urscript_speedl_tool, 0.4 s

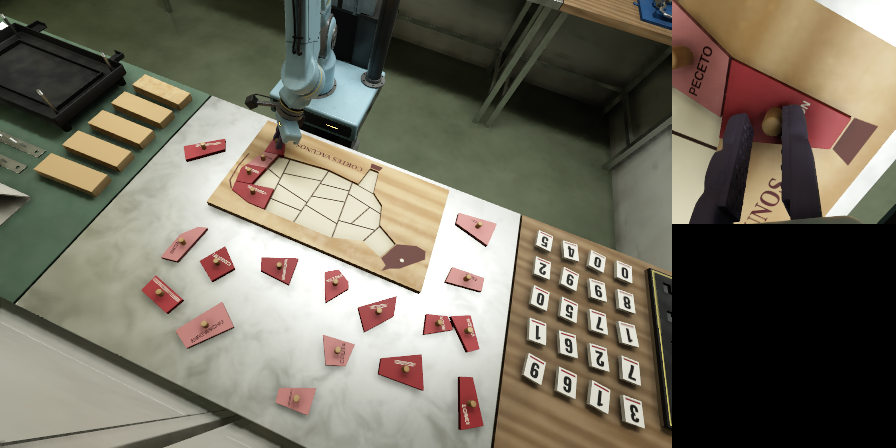R -91 656 621, -34 93 -10, -28 0 96, 20. Base. Camera 697, 9 87 48, 99 -10 0

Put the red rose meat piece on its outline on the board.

speedl(in_tool([0.040, 0.008, -0.072, 0.00, 0.00, 0.00]), a=5)
rq_move(183)
set_base([0.000, 0.000, 0.000])
